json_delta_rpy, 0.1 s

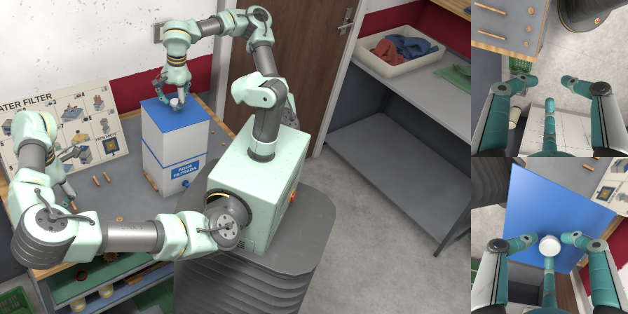R 400 -249 1155, 0 0 -100, 74 -67 0, 43, tips 0 -30 146, 26 15 147, -26 14 146. L 456 272 1154, 0 1 -100, -97 -25 0, 43, tips 0 30 146, 26 -15 146, -26 -14 146. Base. Camera -175 812 2065, 23 -69 -68, -91 -40 11

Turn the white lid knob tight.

{"right": {"position": {"x": 0.1, "y": 0.4, "z": -0.2}, "rotation": {"roll": 0.0, "pitch": 0.0, "yaw": 0.8}, "grip": 0.20, "thumb": {"thumb_x": 0.0, "thumb_y": 1.8, "thumb_z": 0.0}, "middle": {"middle_x": 3.0, "middle_y": -1.5, "middle_z": 0.0}}, "left": {"grip": 0.31}}
